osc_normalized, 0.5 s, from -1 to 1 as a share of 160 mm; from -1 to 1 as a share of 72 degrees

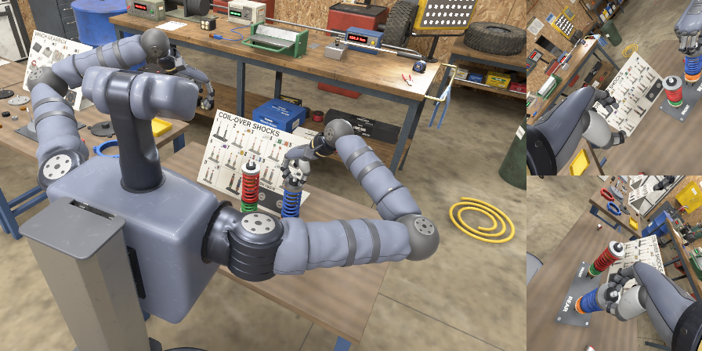R 468 -180 1036, -1 -1 -100, 32 95 -1, 24, tips 14 27 124, 24 66 125, 6 66 124, -10 41 59, -21 40 53. L 500 160 1182, 0 0 -100, -86 50 0, 46, tips 15 -16 124, 24 -77 125, 6 -77 125, -10 -40 66, -22 -39 59. Base. Camera -372 -400 1687, 75 29 -60, 39 -92 5

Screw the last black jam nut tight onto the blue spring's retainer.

[0.002, -0.001, 0.000, 0.003, -0.004, -0.737, 0.81, 0.000, 0.000, 0.000, 0.000, 0.000, 0.000, 0.000, 0.000, 0.000, 0.001, 0.007, -0.015, -0.004, 0.009, -0.013, 0.000, 0.000, 0.000, 0.000, 0.000, 0.000, 0.06, 0.000, 0.000, 0.000, 0.000, 0.000, 0.000, 0.000, 0.000, 0.000, 0.000, 0.000, 0.000, 0.000, 0.000, 0.000, 0.000, 0.000, 0.000]
